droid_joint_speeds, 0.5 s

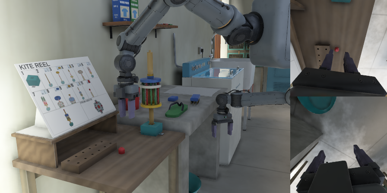R joints 9 -7 -40 76 -2 -87 42, 389 51 598, 0 0 -100, 0 -100 0, 94. L joints 40 124 -81 107 -49 15 -152, 134 674 852, -1 0 -100, -80 -60 0, 35. Torso joints 337. Base. Camera -897 925 1147, 93 -30 -21, -31 -95 -3

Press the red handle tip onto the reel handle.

[0.00, 0.00, 0.00, 0.00, 0.00, 0.00, 0.00, 0.00, 0.02, -0.37, -0.48, -0.44, 0.43, 0.00, 0.16, 0.63, -0.001, 0.000, 0.000, 0.000]
